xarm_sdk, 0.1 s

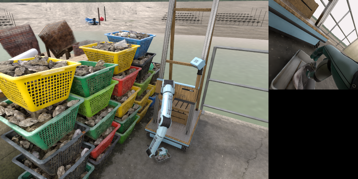R 569 55 83, -35 20 -91, -79 46 41, 43, tips 15 17 124, 24 75 126, 6 75 125, -10 42 60, -22 41 55. Camera 1811 418 1556, -76 -45 -47, -51 86 -1
arm.set_servo_cartesian([569.2, 54.5, 82.9, 156.0, -0.2, -120.3])
arm.set_gripper_position(378)
arm.move_thumb(15.1, 17.3, 124.3)
arm.move_index(23.6, 75.3, 125.5)
arm.move_middle(6.3, 74.6, 125.4)
arm.move_ring(-9.9, 41.9, 60.3)
arm.move_little(-22.0, 41.0, 54.8)

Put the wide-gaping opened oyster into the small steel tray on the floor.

arm.set_servo_cartesian([569.2, 54.5, 83.0, 156.0, -0.1, -120.3])
arm.set_gripper_position(385)
arm.move_thumb(15.2, 17.0, 124.2)
arm.move_index(23.8, 75.2, 125.5)
arm.move_middle(6.3, 75.2, 125.3)
arm.move_ring(-10.0, 41.0, 63.6)
arm.move_little(-22.2, 40.0, 56.2)
